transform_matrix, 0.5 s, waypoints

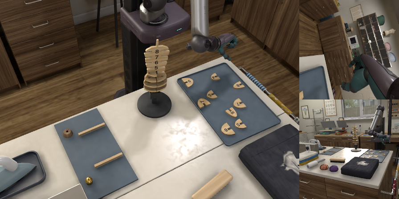R 432 187 1001, 34 56 -76, -54 77 33, 35, tips 15 12 125, 15 81 126, 7 44 74, -10 41 66, -22 40 60. Base. Camera 1203 -714 1950, -56 34 -75, 51 86 1
matrix: -0.771 -0.542 0.335 0.432 -0.302 0.774 0.557 0.187 -0.561 0.328 -0.760 1.001; gripper: 0.035; thumb: 0.015 0.012 0.125; index: 0.015 0.081 0.126; middle: 0.007 0.044 0.074; ring: -0.010 0.041 0.066; little: -0.022 0.040 0.060
base: 0.000 0.000 0.000

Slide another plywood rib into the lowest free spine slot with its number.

matrix: -0.270 -0.948 0.167 0.442 -0.598 0.301 0.743 0.131 -0.755 0.101 -0.648 0.954; gripper: 0.036; ring: -0.010 0.041 0.065
